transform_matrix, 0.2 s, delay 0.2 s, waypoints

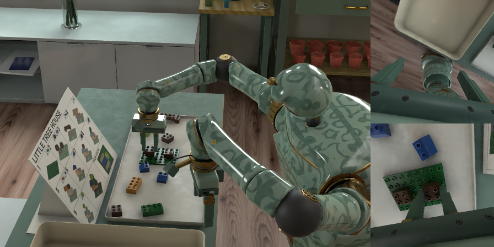R 516 -454 832, 0 0 -100, 96 -28 0, 30. L 462 163 1059, 0 0 -100, 0 -100 0, 110. Base. Camera 720 1307 2002, -16 -84 -52, -98 18 1
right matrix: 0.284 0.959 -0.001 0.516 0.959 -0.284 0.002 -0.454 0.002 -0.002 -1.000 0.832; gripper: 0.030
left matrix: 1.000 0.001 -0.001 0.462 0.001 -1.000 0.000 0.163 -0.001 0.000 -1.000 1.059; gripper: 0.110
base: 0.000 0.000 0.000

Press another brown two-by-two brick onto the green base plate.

right matrix: 0.284 0.959 0.000 0.515 0.959 -0.284 0.002 -0.454 0.002 -0.001 -1.000 0.829; gripper: 0.000
left matrix: 1.000 0.001 0.000 0.462 0.001 -1.000 0.000 0.164 0.000 0.000 -1.000 1.059
